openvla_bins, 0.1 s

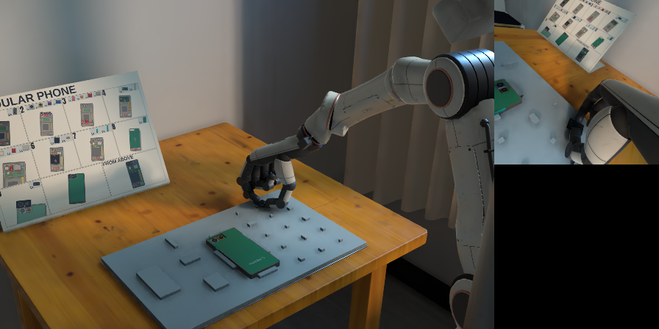R 37 99 1462, -14 95 29, -85 -27 46, 5, tips 24 47 154, 26 85 156, 9 62 97, -14 57 87, -30 57 79. Camera 1511, 0 -89 -45

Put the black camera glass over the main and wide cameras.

128 127 127 128 128 128 0 128 128 128 128 128 128 128 128 127 128 128 127 128 128 127
